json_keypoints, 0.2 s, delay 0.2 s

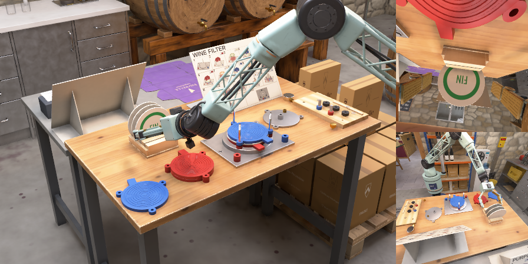R 914 619 79, 90 -2 -44, 2 100 0, 176. Camera -433 1355 899, 72 -49 -48, -57 -82 -2
{"arm": {"points": [806.4, 622.0, 131.9, 911.9, 521.5, 79.2, 915.9, 717.5, 78.3]}}

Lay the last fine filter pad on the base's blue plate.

{"arm": {"points": [833.5, 619.6, 118.2, 939.8, 519.9, 65.7, 942.9, 715.9, 65.6]}}
